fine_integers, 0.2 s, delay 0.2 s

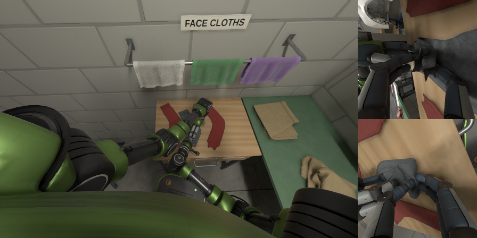R 379 18 822, 45 -10 -89, -86 21 -46, 1, tips 0 -12 146, 12 6 147, -12 6 147. L 425 7 840, -83 18 -52, 51 -11 -85, 30, tips 0 27 145, 12 -19 145, -12 -21 145. Base. Head 14 60. Camera 97 16 1637, 48 12 -87, 24 -97 0
37867,1834,82173,-17308,21953,-5265,88,0,-1213,14577,1151,562,14729,-1152,610,14745,42502,696,84012,-17296,-14004,7837,2994,0,2735,14538,1151,-1865,14456,-1152,-2074,14487,0,0,0,2434,10464

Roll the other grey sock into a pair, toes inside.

38033,1799,81958,-17352,22008,-5194,0,0,1653,12943,1151,-1687,13491,-1152,-1727,13480,44354,1147,85479,-17667,-15516,8004,5347,0,3071,14555,1152,-3806,14677,-1151,-3678,14587,2,-20,1,2437,10465
